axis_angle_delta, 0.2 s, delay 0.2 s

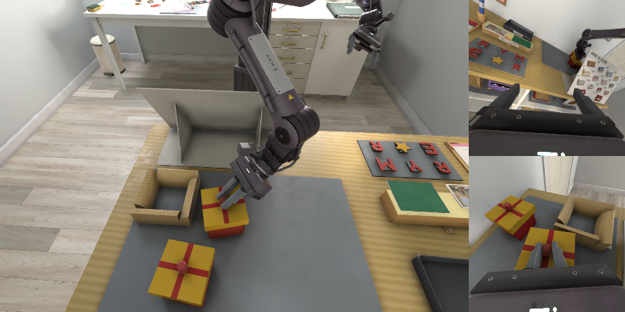R 219 -722 119, -41 -65 -64, -85 53 0, 20. L 350 54 234, 19 -90 -39, -83 -36 43, 110. Base. Camera 412 -973 631, -37 57 -74, 84 54 0

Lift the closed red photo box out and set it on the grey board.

right position: 0.0 0.0 -0.2; gripper: 4.0
left position: 0.0 0.0 0.0; rotation: -0.68 -0.73 0.01 0.1
base: 0.0 0.0 0.0
